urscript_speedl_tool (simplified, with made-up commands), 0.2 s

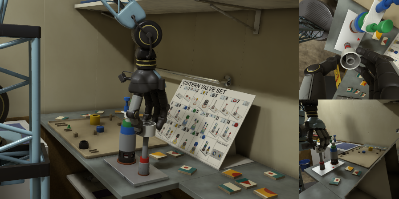R 6 266 958, 6 100 8, 59 -10 80, 53, tips 0 -36 176, 30 28 177, 0 41 179, -30 27 177. Base. Camera 447, 1 19 98, 100 -6 0

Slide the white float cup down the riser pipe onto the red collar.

speedl(in_tool([-0.001, -0.005, 0.029, 0.00, 0.00, 0.00]), a=5)
rq_move(191)
set_thumb([0.000, 0.000, 0.000])
set_index([0.000, 0.000, 0.000])
set_middle([0.000, 0.000, 0.000])
set_ring([0.000, 0.000, 0.000])
set_base([0.000, 0.000, 0.00])
